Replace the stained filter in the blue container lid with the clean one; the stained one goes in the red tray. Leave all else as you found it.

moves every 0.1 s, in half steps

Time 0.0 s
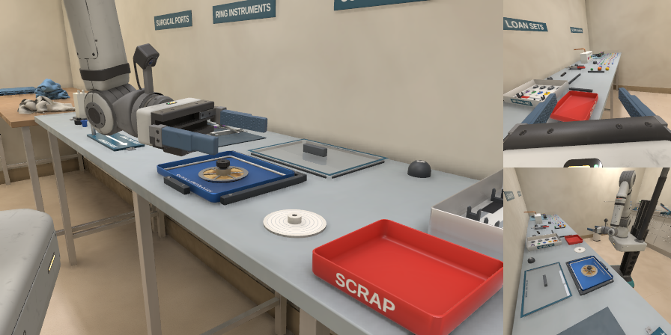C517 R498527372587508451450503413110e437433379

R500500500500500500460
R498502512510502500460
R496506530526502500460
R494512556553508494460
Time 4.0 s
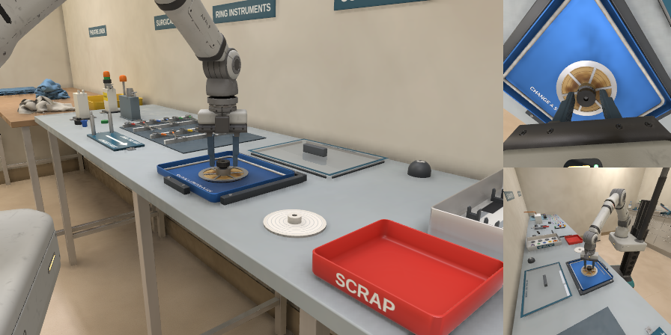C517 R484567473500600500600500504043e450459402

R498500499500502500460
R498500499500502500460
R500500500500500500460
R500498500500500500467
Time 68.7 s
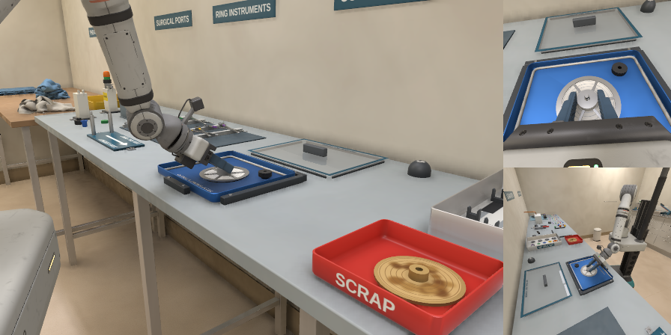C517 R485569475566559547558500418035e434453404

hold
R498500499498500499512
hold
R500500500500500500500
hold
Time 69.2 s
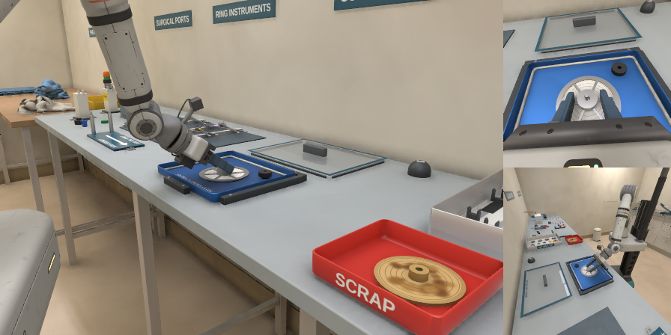C517 R485569475566559547558500418047e434453404

hold
hold
R500490500
R500472500
R500462497496502505500
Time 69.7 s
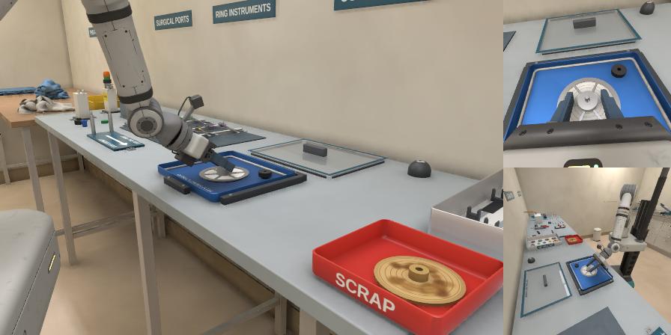C517 R485567475566559547558500418047e434452402

R501468496492502514500
R505478497485502522500
R512482494482504529500
R519486492481504531500
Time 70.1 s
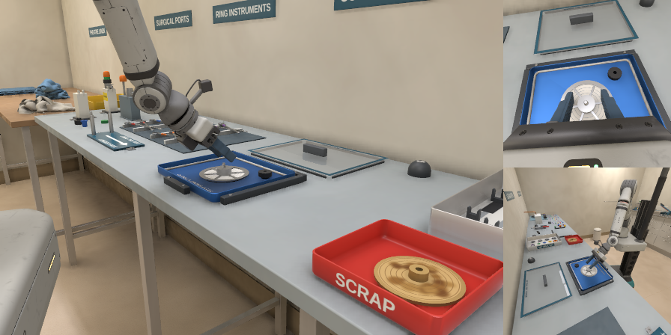C517 R486561474558571539556500417047e435446396

R526490493483504528500
R531494494484502526500
R535498492483502528500
R536502490483502528500
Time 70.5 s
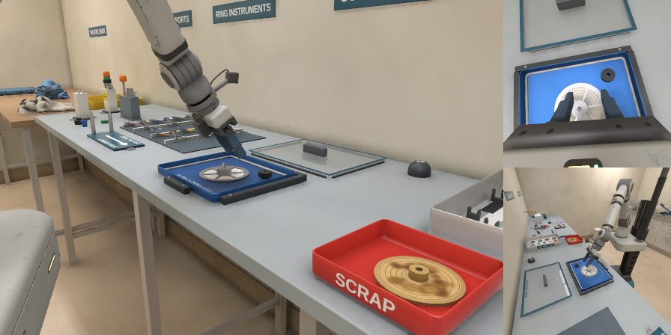C517 R493559472544585528554501416047e442445393

R537504491482502529500
R539504490482504532500
R539504490481504533500
R539502490481502533500
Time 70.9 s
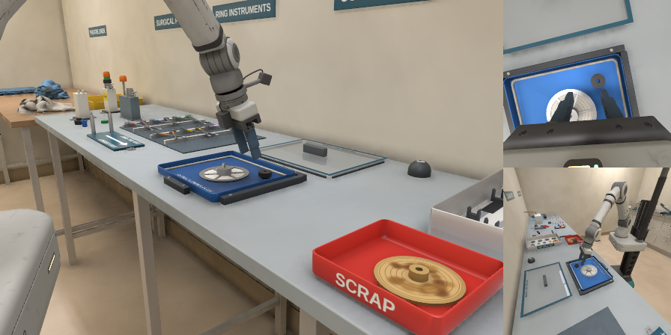C517 R502560470525596515551501414047e451450394

R536504490481502531500
R534506489482502529500
R523510493486502524500
R511510496491502518500
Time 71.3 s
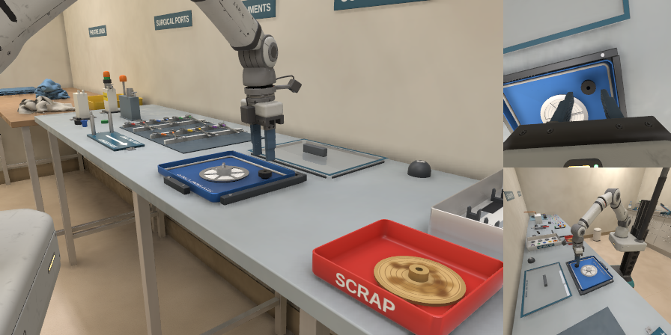C517 R509562468504600503549500413047e460460398

R500506497494500511500
R498502499498500503500
hold
hold
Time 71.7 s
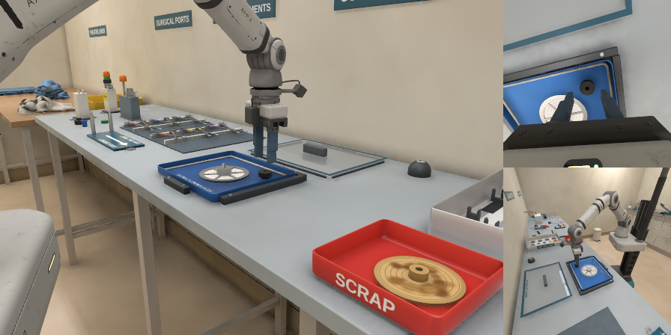C517 R509563468500600500549500413047e462463399

R500512500
R501526498
R501538498
R500538500
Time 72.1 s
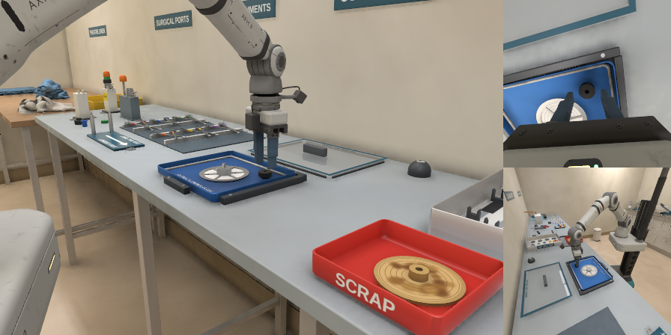C517 R509567468500600500549500413047e463465400

R500530500
R500522500
R498514499
R500510500
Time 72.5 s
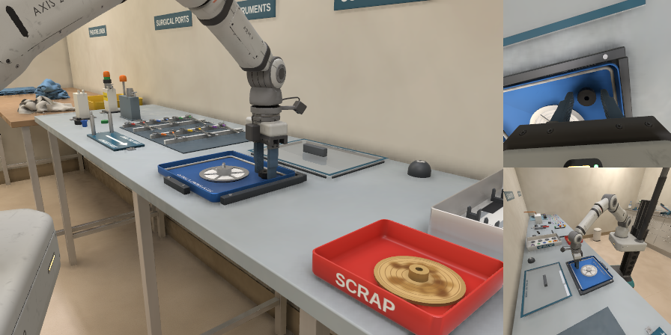C517 R509572468500600500549500413047e464467401

hold
hold
R500498500500500500460
R498498499500500500460
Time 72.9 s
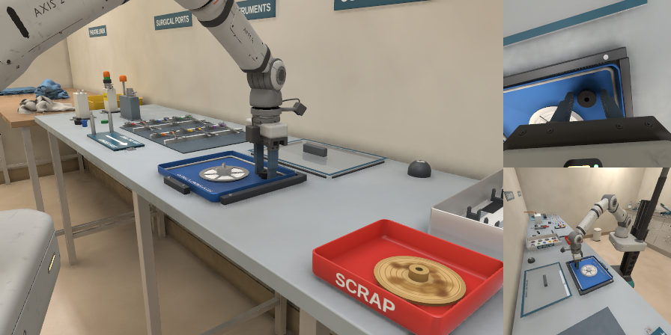C517 R509573468500600500549500413047e464468401

R498498499500500500460
R500500500500500500460
hold
R500500500
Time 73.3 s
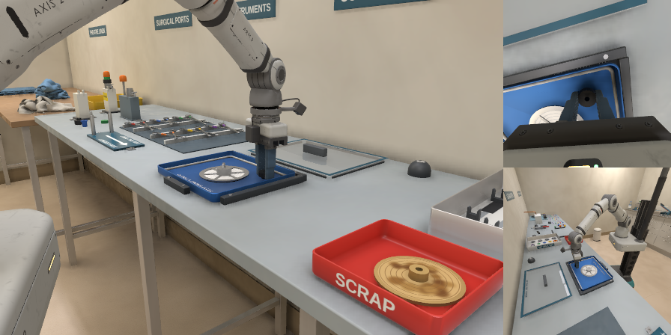C517 R509573468500600500549500413029e464468401

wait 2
R500488500
R497474500
R490456503500496500500
R476446504500492500500
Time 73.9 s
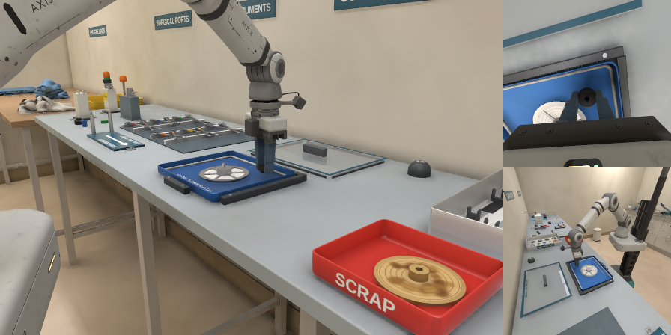C517 R508568468500600500550500413029e463465400

R447450512500488500500
R419464518500488500500
R409484522500488500500
R418498519500490500500
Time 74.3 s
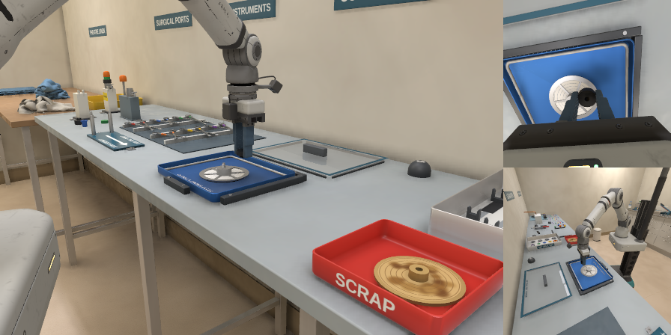C517 R494560471500600500557500418029e454458399

R440512514499492502500
R463518509499494502500
R481514505500496500500
hold
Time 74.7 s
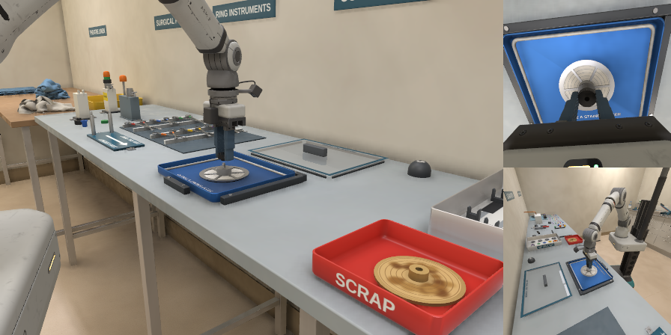C517 R485563474500600500561500421029e450457401

hold
hold
hold
R500500497
R500502497
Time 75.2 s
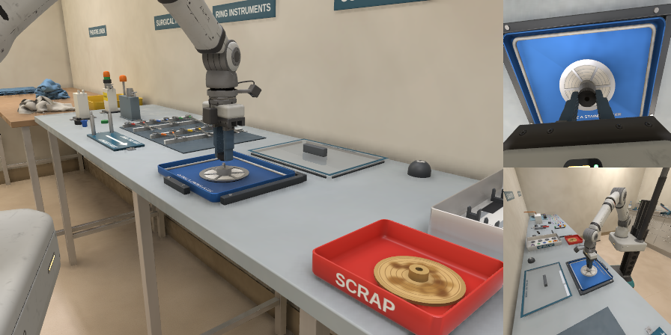C517 R484563473500600500561500421029e450457401

R500506500
R500508500
R500510500
R500508500
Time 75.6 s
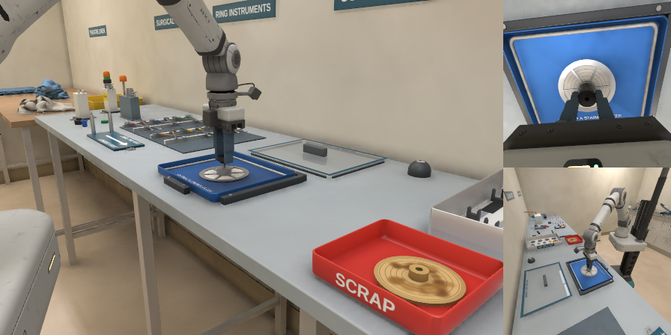C517 R484565473500600500561500421029e450458402

R500508500
R500510500
hold
hold
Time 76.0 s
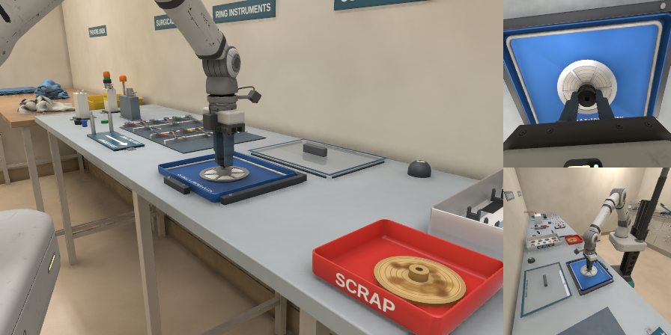C517 R484567473500600500561500421029e450459402

hold
R500498500500546500500
R500498500500592500500
R500498500498612499500
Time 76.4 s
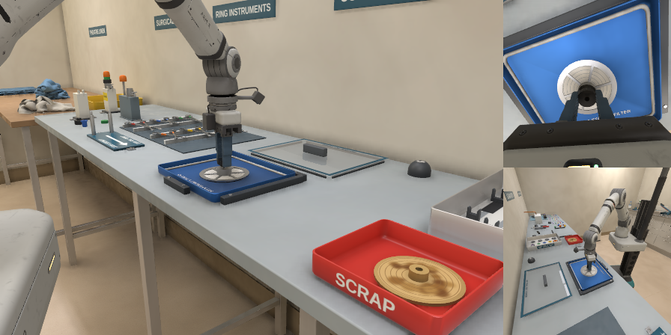C517 R484567473500600500533500406029e450459402

R500498500497612500500
R500498500497614500500
R500498500497614500500
R500498500497614500500
